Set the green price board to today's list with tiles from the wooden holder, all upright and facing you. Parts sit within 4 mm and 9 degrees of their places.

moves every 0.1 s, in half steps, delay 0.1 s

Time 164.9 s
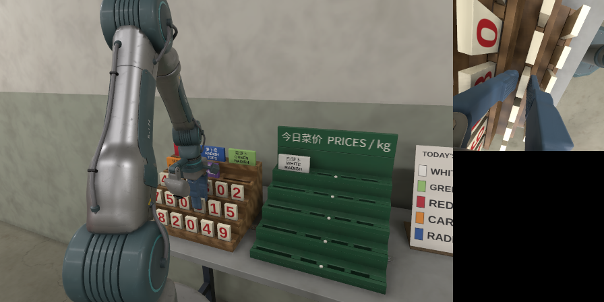C521 R469627462502600505458506410020e461491395

R501496497500502500480
hold
hold
R499498498
hold
hold
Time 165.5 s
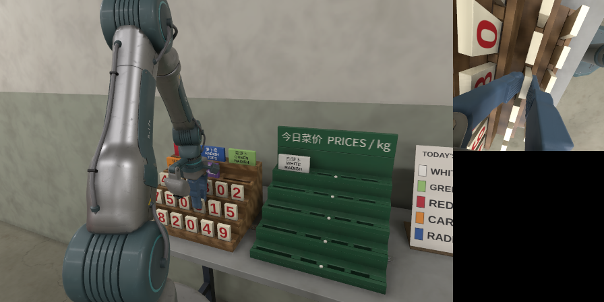C521 R469627462502600505457506410011e461491395

R501486497
R500462496
R502432495
R507408492502500499500
R527402492
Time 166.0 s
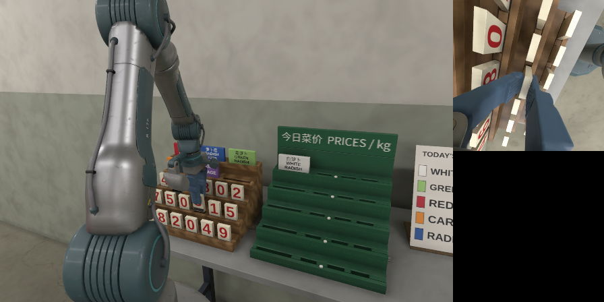C521 R469621461502600505457506410011e460488391

R558410492502500499500
R590428493
R615442495502500499500
R625454492503500496500
R627458493
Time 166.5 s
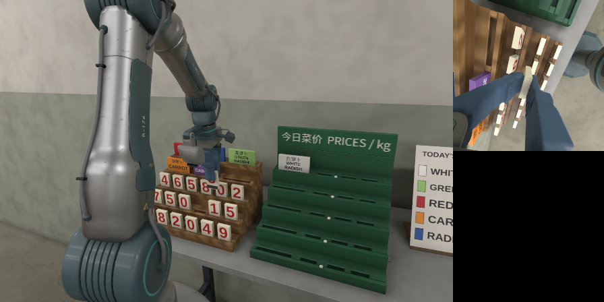C521 R488599460502600507457508410011e466483378

R627460493503500496500
R630462494503500496500
R630462494
R627460494503500496500
R627460494
